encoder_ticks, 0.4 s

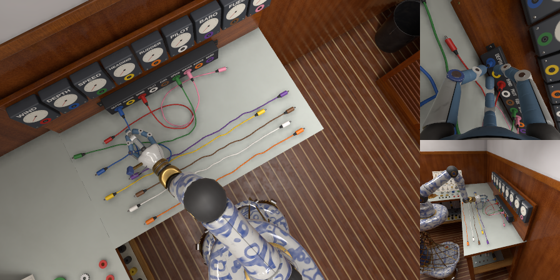R joints -12 53 7 117 3 -70 52, 664 183 941, 95 25 -17, 30 -81 51, 16, tips 0 -16 147, 14 8 147, -14 8 146. Torso joints 563. Base. Camera 342 50 2018, 16 -9 -98, -50 -87 0
1914,2654,2132,3378,2082,1247,2645,16,0,-16,147,14,8,147,-14,8,146,563,0,0,2048

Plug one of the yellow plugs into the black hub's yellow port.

1997,2587,2103,3431,1768,1335,2737,16,0,-16,147,13,8,147,-15,8,146,563,0,0,2048
